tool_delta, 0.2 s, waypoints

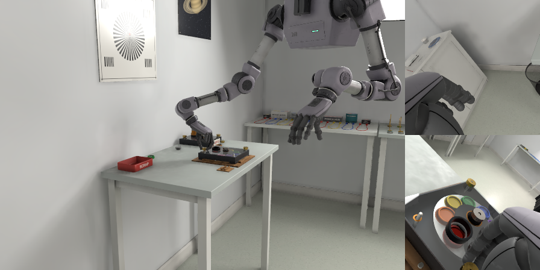R 9 374 1633, 0 100 1, 98 1 -21, 16, tips 15 31 124, 22 62 125, 5 63 125, -11 40 61, -27 38 55. L 343 219 1085, 0 100 0, 90 0 43, 96, tips 15 12 123, 26 -105 124, 5 -107 125, -16 -106 122, -40 -102 103. Base. Camera 434, 0 19 98, 100 0 0

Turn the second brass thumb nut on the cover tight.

R499502500500500608486t501512497i500494498m500495498r500501496l500500498 L500500500t500500500m500500500r500500500 B500500500
